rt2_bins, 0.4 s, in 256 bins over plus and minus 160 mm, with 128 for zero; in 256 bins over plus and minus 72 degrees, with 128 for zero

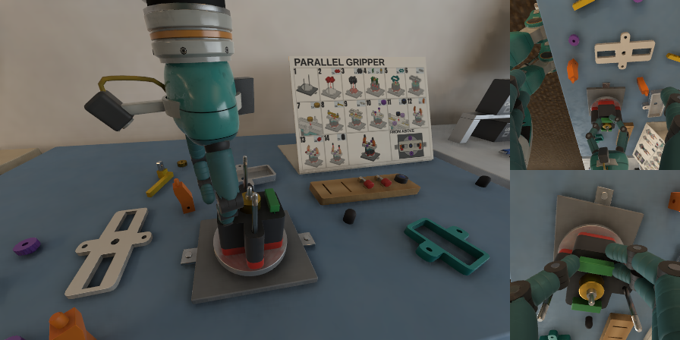R 375 -1 105, 3 -3 -100, 97 25 2, 27, tips 0 -23 145, 12 18 145, -12 24 147. L 344 254 225, 0 -30 -95, 100 -7 3, 126, tips 0 75 145, 12 -74 147, -12 -74 147. Base. Head -9 30. Camera 197 -15 250, 85 -14 -51, -16 -99 0

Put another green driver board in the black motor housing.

0 128 128 128 128 128 128 190 128 121 129 128 130 128 128 138 130 128 128 128 128 128 128 0 128 128 128 128 128 128 128 128 128 128 128 128 128 128
